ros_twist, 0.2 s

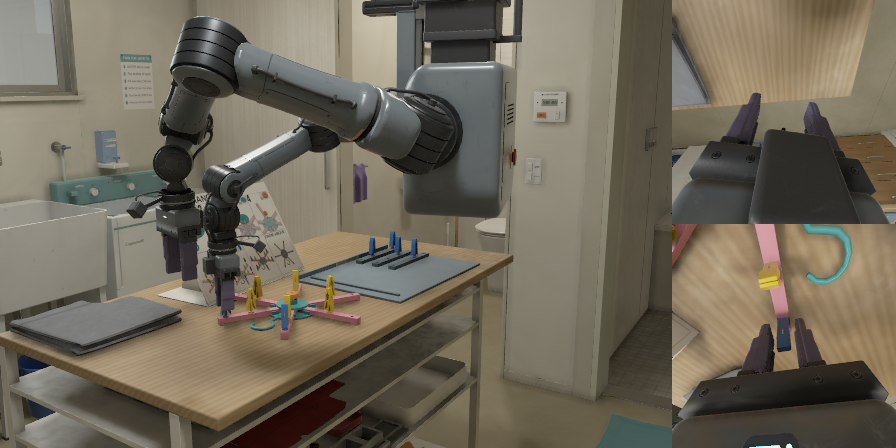R 551 -29 52, 0 0 -100, -74 68 0, 30. L 495 235 207, 0 0 -100, -85 53 0, 59. Base. Camera -199 1309 542, 32 -93 -20, -94 -33 -1

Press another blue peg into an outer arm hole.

right_twist: {linear: {x: 0.000, y: 0.000, z: 0.000}, angular: {x: 0.00, y: 0.00, z: 0.00}}
right_gripper: {position: 0.030}
left_twist: {linear: {x: 0.000, y: 0.000, z: 0.000}, angular: {x: 0.00, y: 0.00, z: 0.00}}
left_gripper: {position: 0.059}
cmd_vel: {linear: {x: 0.000, y: 0.000}, angular: {z: 0.00}}
